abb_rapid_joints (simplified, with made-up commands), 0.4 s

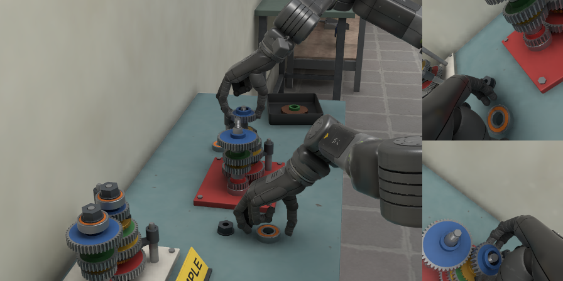R joints 123 18 -100 99 -104 79 -96, 523 6 991, 0 0 -100, 100 0 0, 45, tips 14 16 124, 24 75 125, 6 76 126, -10 43 56, -22 42 51. L joints 115 60 -119 134 48 -67 86, 437 212 843, 0 0 -100, -100 0 0, 61, tips 15 -9 125, 24 -85 125, 7 -85 126, -10 -40 66, -21 -39 60. Torso joints 203. Base. Camera 326 1105 1435, 22 -88 -42, -97 -23 -2
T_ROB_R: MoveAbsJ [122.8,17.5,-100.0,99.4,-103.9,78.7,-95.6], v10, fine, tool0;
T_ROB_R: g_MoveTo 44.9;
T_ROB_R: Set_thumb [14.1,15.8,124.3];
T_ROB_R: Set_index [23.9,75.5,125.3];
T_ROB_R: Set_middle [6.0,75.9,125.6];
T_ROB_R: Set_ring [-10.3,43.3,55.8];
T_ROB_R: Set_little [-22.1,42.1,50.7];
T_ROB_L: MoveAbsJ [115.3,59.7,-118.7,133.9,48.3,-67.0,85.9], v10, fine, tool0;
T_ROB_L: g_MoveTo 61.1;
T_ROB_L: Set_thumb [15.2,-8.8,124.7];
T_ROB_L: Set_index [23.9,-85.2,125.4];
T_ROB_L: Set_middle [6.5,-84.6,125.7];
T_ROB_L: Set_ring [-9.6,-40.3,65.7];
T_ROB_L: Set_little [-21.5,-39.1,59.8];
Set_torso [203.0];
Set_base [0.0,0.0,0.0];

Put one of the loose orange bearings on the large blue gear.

T_ROB_R: MoveAbsJ [120.6,17.5,-101.7,100.9,-106.9,77.3,-93.2], v80, fine, tool0;
T_ROB_R: g_MoveTo 30.2;
T_ROB_R: Set_thumb [16.0,44.8,117.3];
T_ROB_R: Set_index [22.1,60.9,122.3];
T_ROB_R: Set_middle [5.9,60.2,121.1];
T_ROB_R: Set_ring [-10.7,42.8,55.6];
T_ROB_R: Set_little [-21.7,42.1,50.6];
T_ROB_L: MoveAbsJ [114.2,59.6,-118.9,133.8,47.0,-66.7,86.6], v20, fine, tool0;
T_ROB_L: g_MoveTo 50.9;
T_ROB_L: Set_thumb [15.3,-13.2,124.7];
T_ROB_L: Set_index [23.9,-81.1,125.4];
T_ROB_L: Set_middle [6.5,-80.6,125.2];
T_ROB_L: Set_ring [-9.6,-40.2,65.4];
T_ROB_L: Set_little [-21.2,-39.2,59.3];
Set_base [-0.1,0.1,0.0];
